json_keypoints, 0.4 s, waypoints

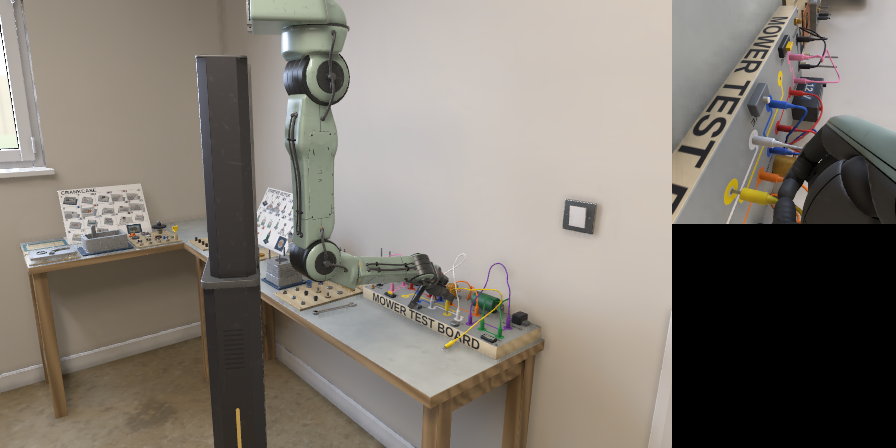R 534 266 87, 80 10 -59, -12 99 0, 0, tips 23 48 129, 25 63 131, 8 54 76, -14 52 68. Base. Camera -58 -1091 671, 16 96 -23, 99 -16 0
{"arm": {"points": [438.3, 254.1, 158.5, 535.4, 256.0, 87.3, 533.0, 275.9, 87.3], "thumb": [22.6, 47.5, 128.6], "index": [25.1, 62.8, 131.2], "middle": [8.3, 53.9, 76.0], "ring": [-13.7, 52.0, 67.8]}, "base": [0.0, 0.0, 0.000]}

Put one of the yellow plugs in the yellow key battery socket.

{"arm": {"points": [438.3, 254.2, 154.2, 535.5, 256.0, 83.1, 533.0, 275.9, 83.1], "thumb": [25.6, 69.4, 113.7], "index": [30.0, 40.9, 114.2], "middle": [8.3, 53.9, 75.0], "ring": [-13.7, 52.0, 66.8]}}
